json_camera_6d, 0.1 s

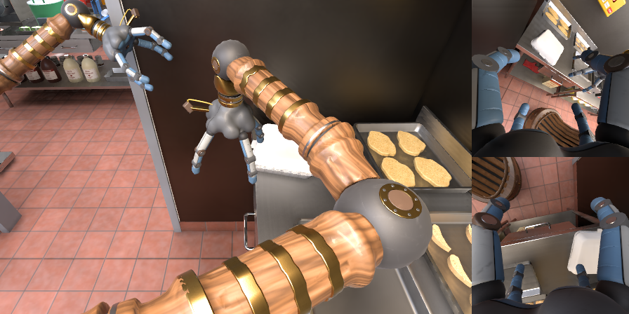R -17 -13 784, -3 68 74, 83 -40 40, 195, tips 0 -109 179, 110 0 179, 0 110 179, -110 0 179. L -262 -300 909, 83 52 21, 51 -56 -66, 160, tips 0 89 179, 89 0 179, 0 -90 179, -90 0 179. Camera 1606, -2 -75 -66
{"right": {"position": [-0.017, -0.013, 0.784], "rotation": [-0.563, -0.618, 0.549, 0.826, -0.399, 0.398], "gripper": 0.195, "thumb": [0.000, -0.109, 0.179], "index": [0.110, 0.000, 0.179], "middle": [0.000, 0.110, 0.179], "ring": [-0.110, 0.000, 0.179]}, "left": {"position": [-0.262, -0.300, 0.909], "rotation": [0.223, -0.650, 0.727, 0.509, -0.558, -0.655], "gripper": 0.160, "thumb": [0.000, 0.089, 0.179], "index": [0.089, 0.000, 0.179], "middle": [0.000, -0.090, 0.179], "ring": [-0.090, 0.000, 0.179]}}

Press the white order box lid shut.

{"right": {"position": [-0.023, -0.004, 0.769], "rotation": [-0.563, -0.614, 0.553, 0.826, -0.392, 0.406], "gripper": 0.195, "thumb": [0.000, -0.109, 0.179], "index": [0.109, 0.000, 0.179], "middle": [0.000, 0.110, 0.179], "ring": [-0.110, 0.000, 0.179]}, "left": {"position": [-0.263, -0.300, 0.909], "rotation": [0.222, -0.650, 0.727, 0.509, -0.559, -0.655], "gripper": 0.160, "thumb": [0.000, 0.090, 0.179], "index": [0.090, 0.000, 0.179], "middle": [0.000, -0.090, 0.179], "ring": [-0.090, 0.000, 0.179]}}
